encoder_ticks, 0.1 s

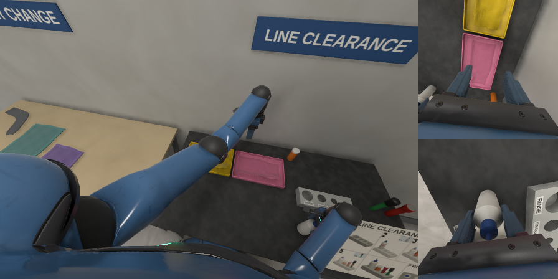R joints 37 -3 107 0 -104 52, 345 -417 945, 0 0 -100, 100 1 0, 52. L joints -25 59 44 0 -103 -64, 667 -58 1150, 0 0 -100, 100 2 0, 62. Torso joints 830. Base. Camera 104 18 1749, 60 15 -78, 24 -97 0
2473,2008,3267,2050,870,2641,52,1764,2718,2552,2047,876,1321,62,830,0,0,2048

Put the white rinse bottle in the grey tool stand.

2472,2009,3272,2050,865,2641,49,1764,2717,2554,2047,875,1321,62,830,0,0,2048
